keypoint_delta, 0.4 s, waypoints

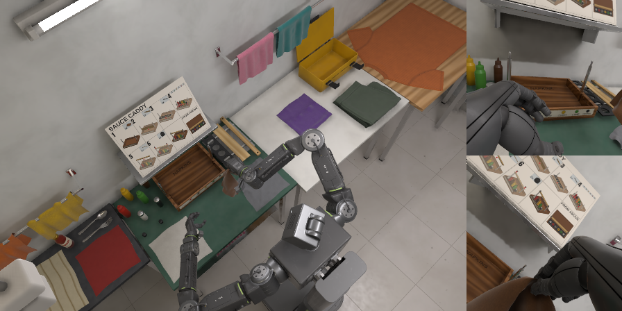R -164 1458 731, -27 90 33, -58 -43 69, 0, tips 13 33 106, 16 44 106, 2 43 107, -11 38 102, -24 40 91. L -328 1618 545, 51 62 60, 71 9 -69, 36, tips 13 -15 104, 18 -63 105, 3 -63 105, -10 -64 102, -23 -65 92. Base. Camera 1821, -9 87 48, 99 10 0

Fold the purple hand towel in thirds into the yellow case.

R505493499501501498496497504t501521492i500489496m501491495r500500500l500500500 L497508493511487503504487509t500500500i500500500m500501500l500500500 B500500500
